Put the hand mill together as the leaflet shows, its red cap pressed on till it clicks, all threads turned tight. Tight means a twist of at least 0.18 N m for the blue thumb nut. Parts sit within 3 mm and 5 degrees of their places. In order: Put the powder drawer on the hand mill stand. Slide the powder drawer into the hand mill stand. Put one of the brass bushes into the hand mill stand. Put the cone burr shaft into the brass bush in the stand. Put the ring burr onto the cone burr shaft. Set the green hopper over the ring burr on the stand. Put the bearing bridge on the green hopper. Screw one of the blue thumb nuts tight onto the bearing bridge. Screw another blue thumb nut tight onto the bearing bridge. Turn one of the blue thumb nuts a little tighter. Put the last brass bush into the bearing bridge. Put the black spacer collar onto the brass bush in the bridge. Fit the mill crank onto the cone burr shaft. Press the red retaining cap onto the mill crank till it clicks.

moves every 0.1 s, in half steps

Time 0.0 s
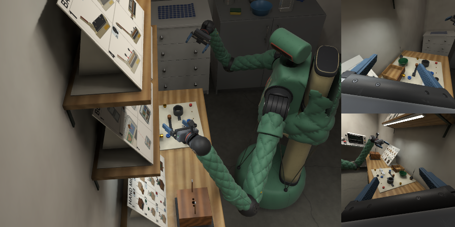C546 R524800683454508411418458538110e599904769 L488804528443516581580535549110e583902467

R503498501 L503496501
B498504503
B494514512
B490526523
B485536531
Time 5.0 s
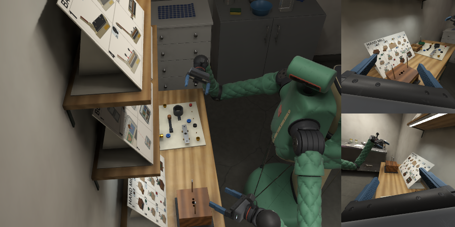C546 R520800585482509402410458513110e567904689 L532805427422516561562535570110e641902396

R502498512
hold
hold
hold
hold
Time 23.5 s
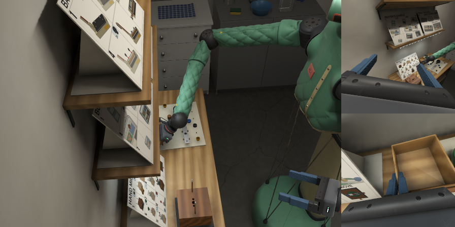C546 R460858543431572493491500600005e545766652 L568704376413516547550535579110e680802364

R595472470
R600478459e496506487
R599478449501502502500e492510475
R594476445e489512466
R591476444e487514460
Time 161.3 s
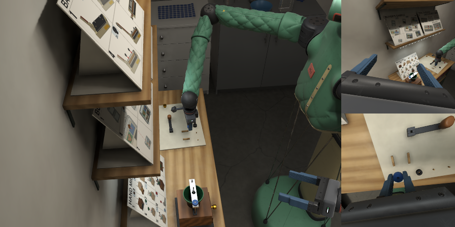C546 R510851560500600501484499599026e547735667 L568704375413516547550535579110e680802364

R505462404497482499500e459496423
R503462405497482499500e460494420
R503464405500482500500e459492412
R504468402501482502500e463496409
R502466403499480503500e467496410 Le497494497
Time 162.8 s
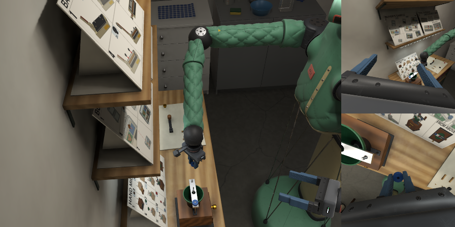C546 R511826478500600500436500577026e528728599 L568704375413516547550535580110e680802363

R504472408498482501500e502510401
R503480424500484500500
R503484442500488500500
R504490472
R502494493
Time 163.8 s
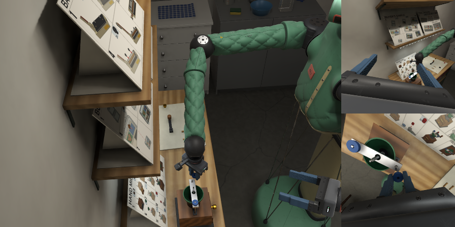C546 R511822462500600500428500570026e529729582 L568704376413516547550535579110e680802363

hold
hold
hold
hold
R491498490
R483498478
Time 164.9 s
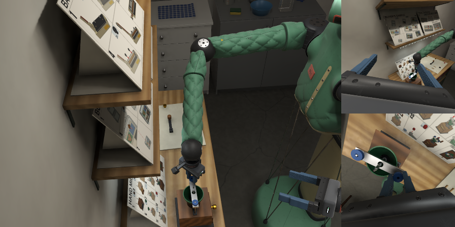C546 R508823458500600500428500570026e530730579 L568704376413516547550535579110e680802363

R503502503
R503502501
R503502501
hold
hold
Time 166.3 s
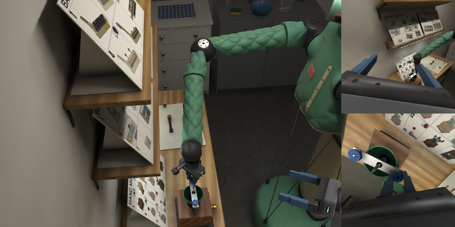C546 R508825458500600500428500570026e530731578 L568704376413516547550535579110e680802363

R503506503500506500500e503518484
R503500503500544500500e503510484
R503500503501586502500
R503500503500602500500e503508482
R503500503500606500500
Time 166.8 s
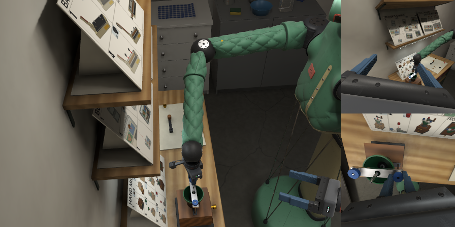C546 R508826458500600500473500596026e530731578 L568704376413516547550535579110e680802363

R503500503500606500500e504504480
R503500503500608500500
R503500503500608500500e503504476
R503500503500608500500
R503500503500606500500e503506482
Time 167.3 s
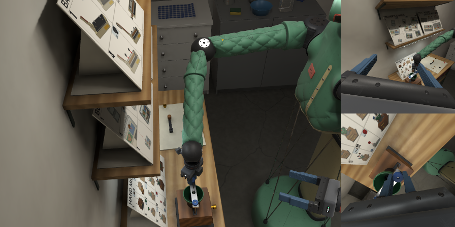C546 R508826458500600500567500575026e530729577 L569704376413516547550535579110e680802363

R503500503500608500500
R503500503500606500500e502502480
R503500503500606500500
R503500503500608500500e504504480
R503500503500608500500
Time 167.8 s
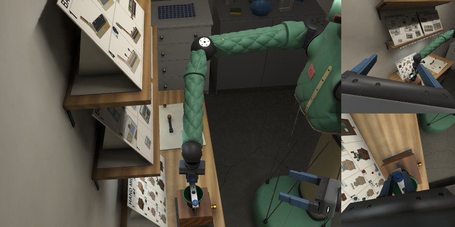C546 R508826458500600500598500482026e530727576 L568704376413516547550535579110e680802363

R503500503500604500500e503504478
R503500503500604500500
R503500503500608500500e503502478
R503498503500608500500
R503498503500604500500e503500478
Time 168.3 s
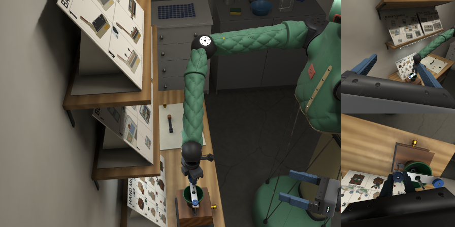C546 R508826458500600500538500408026e530724575 L568704376413516547550535579110e680802363

R503498503500606500500
R503498503500608500500e504498480
R503498503500606500500
R503498503500606500500e505496475
R503498503500608500500
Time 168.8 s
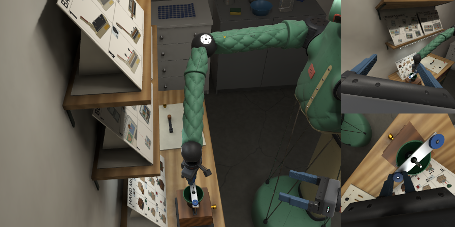C546 R508826458500600500442500418026e531720574 L568704376413516547550535579110e680802363

R503498503500606500500e504498480
R503498503500600500500
R503498503500568500500
R503498503500534500500
R503498503500520500500e503508478
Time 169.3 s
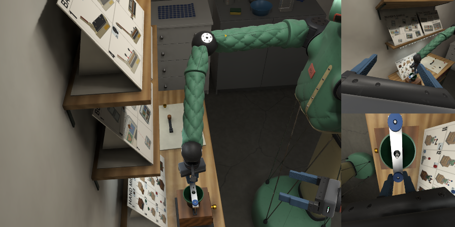C546 R508826458500600500403500477026e531718573 L568704376413516547550535579110e680802364

R503498503500516500500
R503498503500514500500
R503498503500516500500
R503498503500516500500
R503498503500514500500
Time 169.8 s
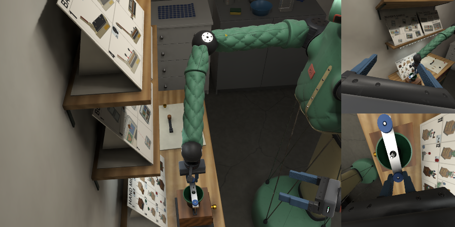C546 R508826458500600500400500493026e531716572 L568704376413516547550535579110e680802363

R506500500500514500500e507494468
R514502498501512497500e525434427
R508500499500514500500e546386393
R505498503501516502500e546410401
R501496504503516501500e533456433
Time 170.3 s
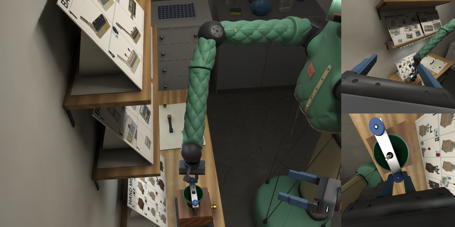C546 R508827458500600499400500508026e539695557 L568704376413516547550535579110e680802364

R502496506503510501500
hold
R501496504498500501500
Re501514485
hold
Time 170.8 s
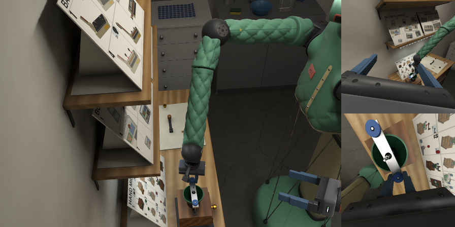C546 R508827458500600500401500513026e541691553 L568704376413516547550535579110e680802363

R503496503
R503496503500500500510
hold
hold
hold
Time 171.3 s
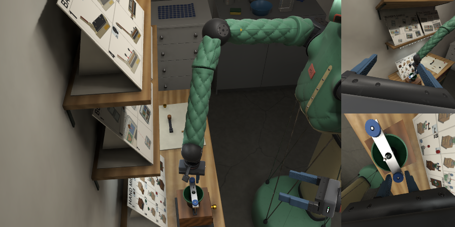C546 R508827458500600500401500513036e541691553 L568704376413516547550535579110e680802363

hold
hold
R503498501500498500500
R503498501500468500500
R503496503500426500500e472568530
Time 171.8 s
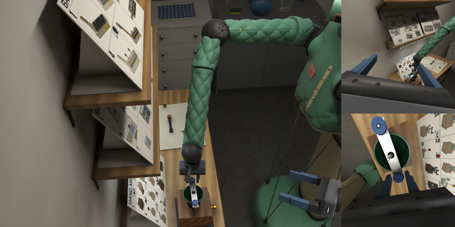C546 R508826458500600500400500496036e541692554 L568704375413516547550535579110e680802363

R501496504500402500500
R500498506500394500500e468590544
R501498504498396501500
R501500504498396501500
R504496501500394500500e492548502
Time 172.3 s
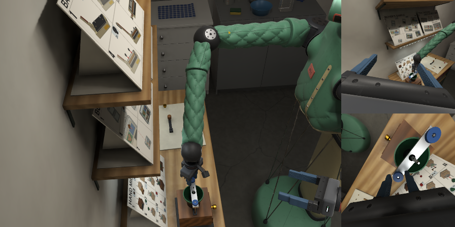C546 R508827459500600499449500414036e533708567 L568704376413516547550535579110e680802363

R504496501500394500500
R503496501500394500500e496542499
R503498503500394500500e497538497
R501498504500394500500
R501496504500394500500e498532494
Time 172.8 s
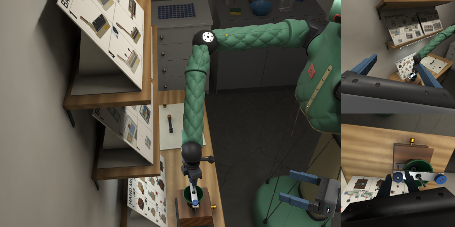C546 R508826459501600500545500411036e532715571 L568704375413516547550535579110e680802363

R501498504500394500500
R504496501498394501500e499530490
R503498501500396500500
R501496502500396500500e500532494
R503498503500394500500
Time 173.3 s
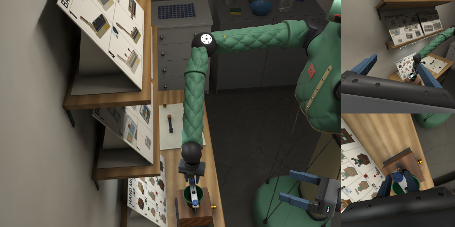C546 R508826458501600500599499488036e531720573 L568704376413516547550535579110e680802363

R501498504498392501500e500526494
R501496504500392500500
R503496503500394500500e501524485
R503498501500396500500
R503496501498394501500e500526487
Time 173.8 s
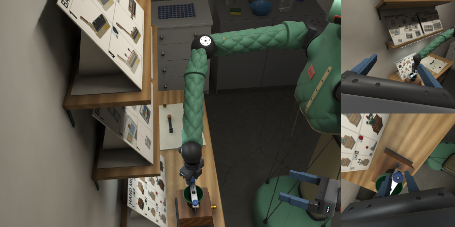C546 R508827458500600501562499578036e530724575 L568704376413516547550535579110e680802363

R503496503498396501500
R503498503500396500500e502522487
R503500503501396502500
R501494502498394501500e500522487
R503498501500396500500
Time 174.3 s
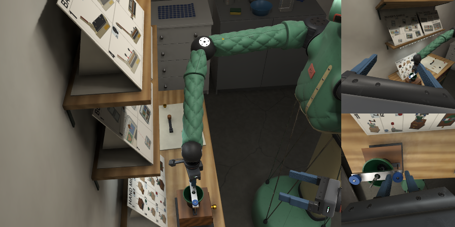C546 R508826459500600500468500595036e530726576 L568704376413516547550535579110e680802364

R503496501500394500500e503518489
R503496503500396500500
R501496504500396500500e502520487
R503498503500428500500
R501496502498468501500
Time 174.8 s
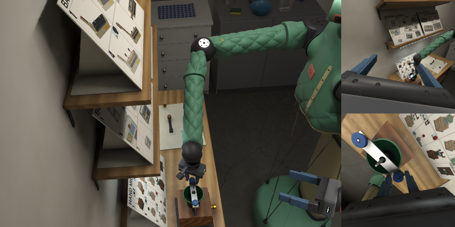C546 R508827458500600500409500541036e530729577 L568704376413516547550535579110e680802363

hold
R503496503500500500464
R503496503
hold
hold
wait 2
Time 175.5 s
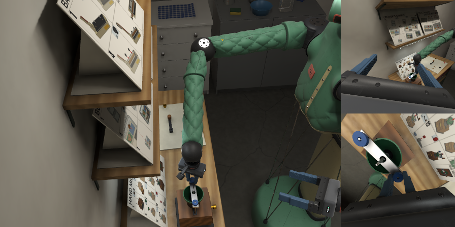C546 R508826458500600500409500541026e530729577 L568704376413516547550535579110e680802363

R503498501500546500500e503506478
R503498501500592500500
R503498501500610500500e502502480
R501496504500608500500
R501496504500608500500e503504482
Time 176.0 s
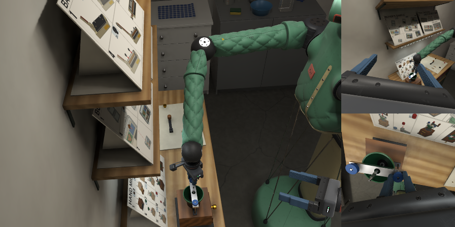C546 R508827458500600500462500593026e530727576 L568704376413516547550535579110e680802363

R501496504500608500500
R501496504501608502500e503502478
R501496504501608502500e504496473
R501496504500610500500
R501496504500610500500e504498480
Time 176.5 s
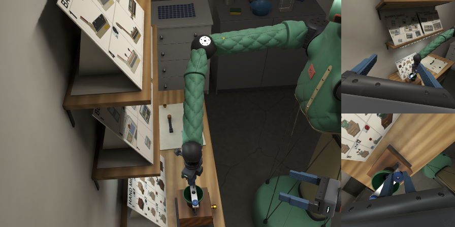C546 R508827458500600500559500581026e530724576 L568704376413516547550535579110e680802363

R501496504500612500500
R501496504502610499500e505498475
R501496504502608499500
R503496503500610500500e504498473
R503496503500610500500
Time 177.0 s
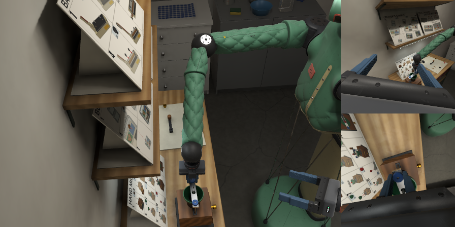C546 R508827458500600500599500489026e531720574 L568704376413516547550535579110e680802363

R503496503502610499500e505498477
R503496503500608500500e506490473
R503496503500610500500
R503496503500612500500e505496477
R503496503500612500500
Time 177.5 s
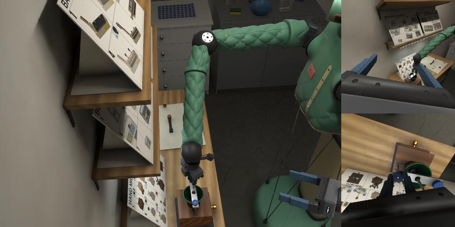C546 R508827458500600500542500409026e532715571 L568704376413516547550535579110e680802363

R503496503500610500500e507492468
R503496503500610500500
R503496503500612500500e508490472
R503496503500610500500
R503496503500610500500e509488470
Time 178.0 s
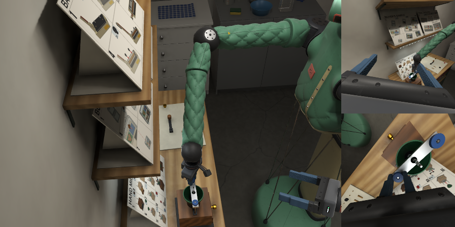C546 R508827458500600500442500419026e533709568 L568704376413516547550535579110e680802363

R503496503500608500500
R503496503500608500500e511488467
R503496503500600500500
R503496503500564500500e508498472
R503496503500522500500
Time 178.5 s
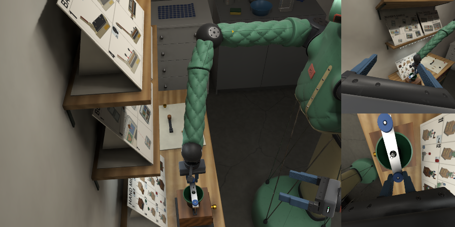C546 R508827458500600499400500493026e536702563 L568704376413516547550535579110e680802363

hold
hold
R503496503500500500510
R503496501500500500509
hold
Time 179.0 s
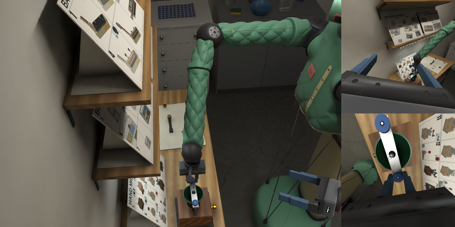C546 R508827458500600499400500495035e536701563 L568704376413516547550535579110e680802363

hold
R501496504500492500500
R501496504500454500500
R501496504500412500500e490544503
R501498504500394500500
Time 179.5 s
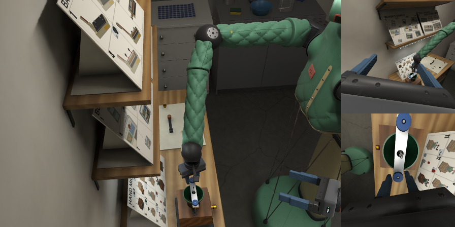C546 R508826458500600500412500453035e535704565 L568704376413516547550535579110e680802363

R503498501500390500500e492546502
R503498503500390500500
R503496501500390500500e494544502
R503496503500392500500e496540499
R503496501500392500500e497538497
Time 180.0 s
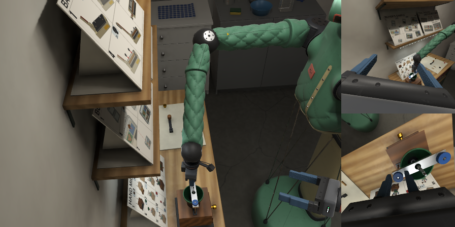C546 R508826458501600500496500400035e532712569 L568704376413516547550535579110e680802363

R503498503498390501500e496536495
R501496504498390501500
R501498504500388500500e498538494
R503498503500390500500
R503496501501392502500e500530494
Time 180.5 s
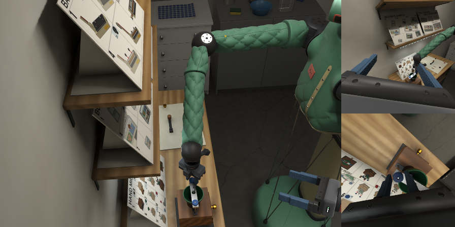C546 R508826459500600500584500446035e531718573 L568704376413516547550535579110e680802363

R503496501500392500500e501526489
R503498501500390500500
R501498504500392500500e500532494
R501496504500390500500e501524491
R501496502498390501500
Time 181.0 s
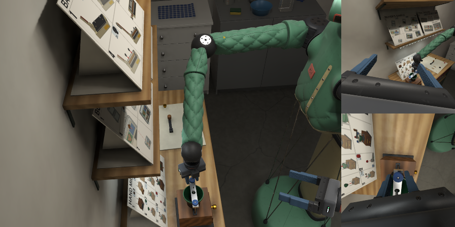C546 R508826458500600500589500545035e531722574 L568704376413516547550535579110e680802363

R503498503500390500500e501530489
R503496503500392500500e502518487
R503496501498392501500
R503498501500392500500e502526487
R503496501501390502500
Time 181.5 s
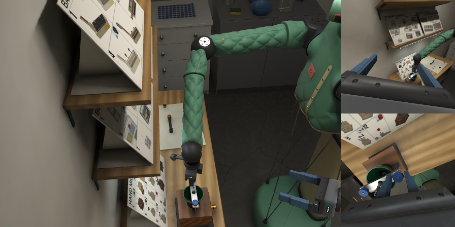C546 R508826458500600501507499600035e530726576 L568704376413516547550535579110e680802363

R503496501498388501500e500520485
R503498503500390500500
R501496504500392500500e502520487
R503498503500390500500
R501496504498396501500e501518491
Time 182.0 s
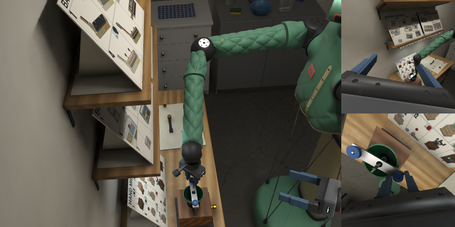C546 R508827458500600500418500557035e530729577 L568704376413516547550535579110e680802363

R503498503498438501500
R501496502500478500500
hold
R503496503500500500465
hold
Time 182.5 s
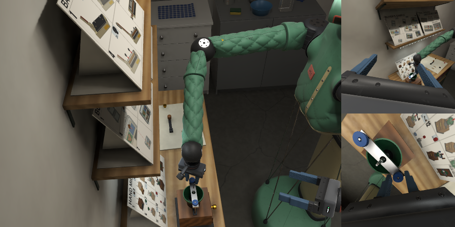C546 R508826458500600500409500541028e530729577 L568704376413516547550535579110e680802363

hold
hold
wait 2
R503498503500546500500
R503498503500592500500e502506480
R503498503500610500500
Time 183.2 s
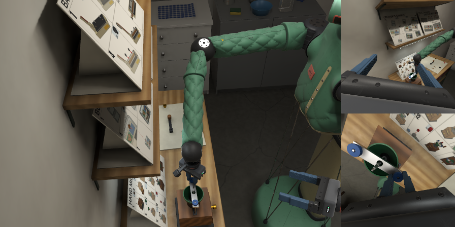C546 R508826458500600500428500569026e530728577 L568704376413516547550535579110e680802363

R503498503500608500500e504502480
R503498503500608500500
R503498503500610500500e503502478
R503498503500608500500
R503498503500608500500e504498480
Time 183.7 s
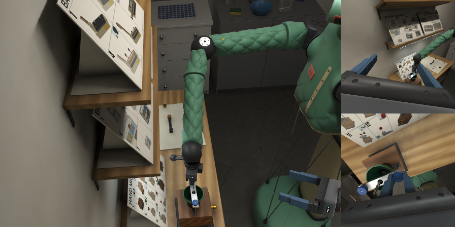C546 R508826458500600500522500597026e530726576 L568704376413516547550535579110e680802363

R503498503500610500500
R503498503500612500500e504496473
R503496503502610499500
R503496503502610499500e505498475
R503496503500610500500
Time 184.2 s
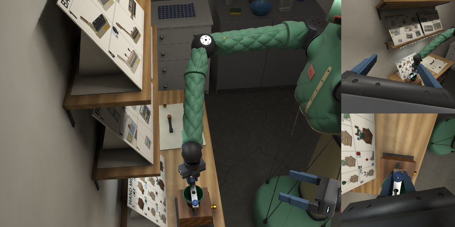C546 R508827458500600500595500531026e531722574 L568704376413516547550535579110e680802363

R503496503500612500500e504500480
R503496503500608500500e505494477
R503496503500608500500
R503496503500610500500e505498475
R503496503500608500500e506492473
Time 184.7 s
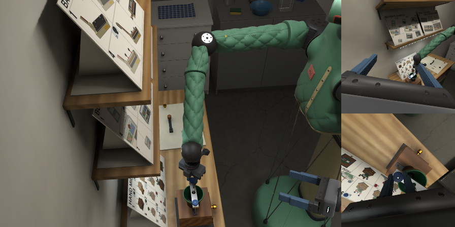C546 R508827458500600500574500433026e531717572 L568704376413516547550535579110e680802363

R503496503500608500500
R503496503500610500500e506496473
R503496503500610500500e507490470
R503496503500608500500e507492470
R503496503500610500500e509490468
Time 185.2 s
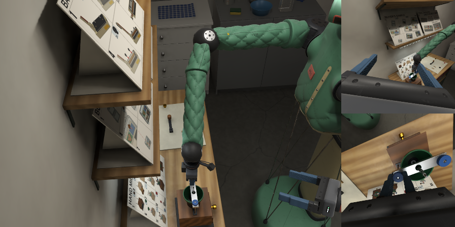C546 R508827458500600500481500402026e533711569 L568704376413516547550535579110e680802363

R503496503500612500500
R503496503500610500500e509490468
R503496503500608500500e511486463
R503496503500610500500
R503496503500604500500e512490465
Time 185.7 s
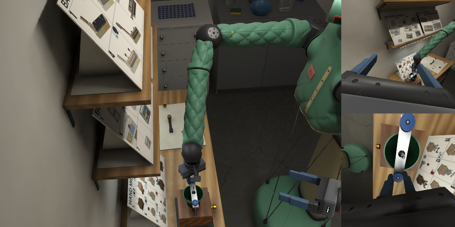C546 R508827458500600499406500467026e535703564 L568704376413516547550535579110e680802363

R503496503500564500500
R503496503500522500500
hold
hold
R503496503500500500510
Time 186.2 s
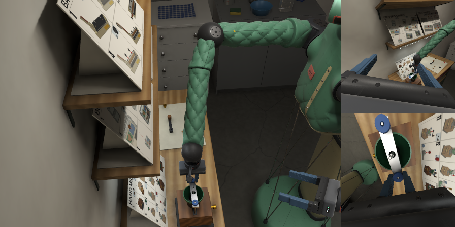C546 R508827458500600499400500495026e537700562 L568704376413516547550535579110e680802363

hold
hold
hold
R501496502500492500500
R501496502500452500500e494532496
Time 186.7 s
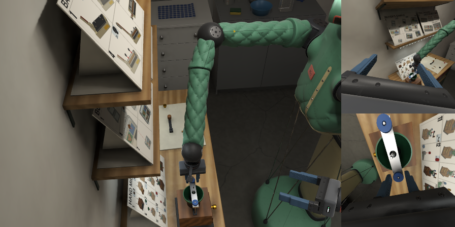C546 R508826458500600500401500488036e536701562 L568704376413516547550535579110e680802363

R501498504500412500500
R501498504500394500500e488550508
R501498504500392500500
R503496501500390500500e491548505
R503498503500392500500
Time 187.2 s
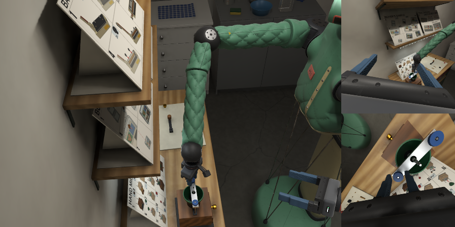C546 R508826458500600500456500410036e533708567 L568704376413516547550535579110e680802363

R504496501500390500500e494544502
R503498501500392500500e497536497
R501496502500390500500
R503496503500390500500e496542499
R504498505500392500500e497536499
